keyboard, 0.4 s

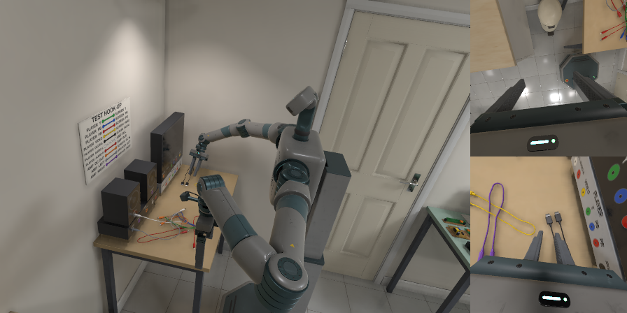R -162 1061 1709, -22 87 -44, -89 0 45, 30. L -9 743 717, 0 100 0, 16 0 99, 128. Base. Camera 1918, 6 46 89, 99 -13 0

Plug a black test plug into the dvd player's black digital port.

L> f3 s1
